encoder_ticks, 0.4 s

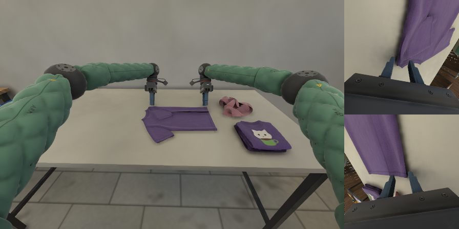R joints 99 27 -106 58 -60 110 -56, 917 -242 36, -53 3 -85, 85 -4 -53, 36. L joints 101 13 -114 50 128 -108 -59, 934 90 37, -53 3 -85, -85 5 53, 36. Torso joints 461. Base. Camera 156 -5 442, 84 -3 -53, -4 -100 0
3169,2359,837,2713,1370,3298,1411,36,3193,2193,751,2618,3505,824,1381,36,461,0,0,2048

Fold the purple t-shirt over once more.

3214,2362,800,2733,1387,3267,1411,36,3221,2204,755,2643,3496,843,1392,36,461,0,0,2048
